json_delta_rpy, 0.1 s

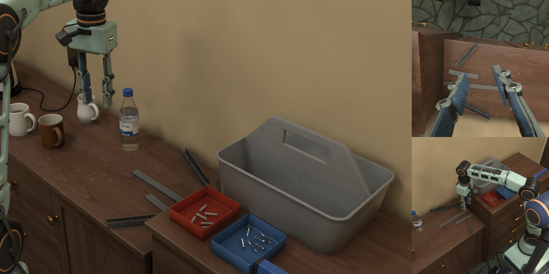R 433 212 382, 0 0 -100, -37 93 0, 43. Camera -204 -720 922, 64 58 -50, 69 -73 4

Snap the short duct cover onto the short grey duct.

{"arm": {"position": {"x": 9.4, "y": -5.4, "z": -18.9}, "rotation": {"roll": 0.2, "pitch": 0.0, "yaw": 3.7}}}
